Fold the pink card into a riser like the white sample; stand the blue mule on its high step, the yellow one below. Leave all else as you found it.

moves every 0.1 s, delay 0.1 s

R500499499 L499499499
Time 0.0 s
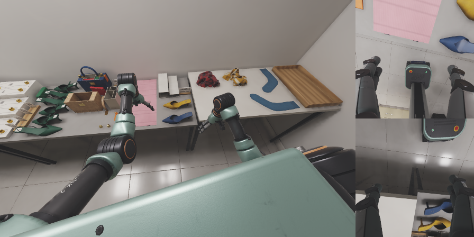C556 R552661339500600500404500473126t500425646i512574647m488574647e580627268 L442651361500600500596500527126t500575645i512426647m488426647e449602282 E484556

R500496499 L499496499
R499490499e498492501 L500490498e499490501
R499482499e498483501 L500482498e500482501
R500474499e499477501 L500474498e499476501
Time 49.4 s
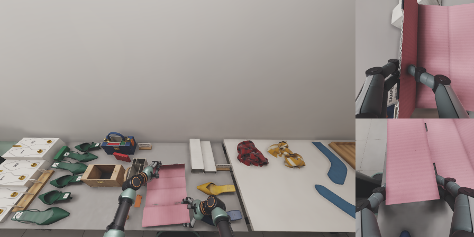C543 R511727284438579500499499600087t500444645i512547647m488550646e551635219 L469695335542560568503573432000t500495639i512479646m488484645e444635216 E500543

L503480447514500500500
L503487448514501500500t500489493
L502494454513501500500
L502499458512500500500
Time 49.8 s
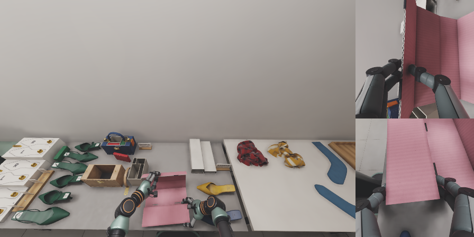C543 R511727284438579500499499600087t500444645i512547647m488550646e551635219 L470688317542549576503583445000t500495640i512480646m488483645e446629199 E500543

L502504462511500500500
L501509466511501501500
L501512469511501501500
L501514472510500500500
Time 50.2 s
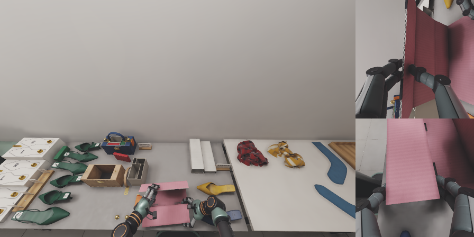C543 R511727284438579500499499600087t500444645i512547647m488550646e551635219 L471690300542535584502592461000t500495640i512480646m488483645e447622187 E500543

L500524485508500500500
L498537500506500500500
Ri500494500m500490500 L498547516i500514495
Rt500510501i500493500m500489500 L498550522i500512496m500519494
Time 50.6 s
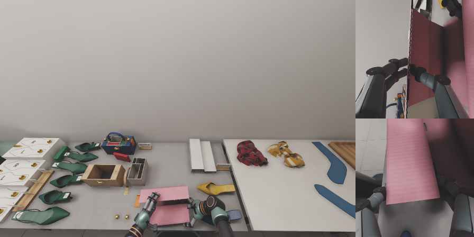C543 R511727284438579500500500600087t500445645i512547647m488550646e550635220 L471700296541525588502596472002t500497641i512481646m488476646e446627196 E500543

Ri500492500 L498539517497501501500i500516494
Rt500510501 L499521510
Li500514495m500521494
Ri500493500
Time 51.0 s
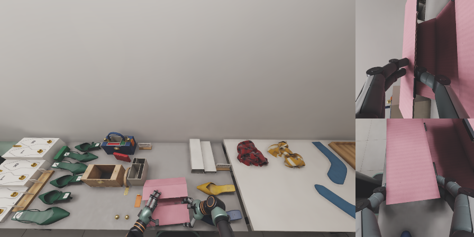C543 R511727283438579500500500600087t500445645i512547647m488550646e551635219 L471711301541525588501596472001t500497642i512482646m488477646e445632204 E500543

hold
hold
L499500501i500512495m500518494
L498493504495500499500t500494496i500506498m500509498
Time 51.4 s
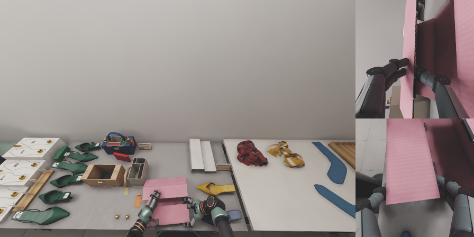C543 R511727284438579500500500600087t500445645i512547647m488550646e551635219 L471711301541525588501596472001t500497642i512482646m488477646e445632204 E500543

L497484508491500499500t500501500i500499500m500499500
L496479510489500499500t500502500i500498500m500498500
L495479510489500499500t500503500i500497500m500497500
L496480510489499498500t500504500i500497500m500497500
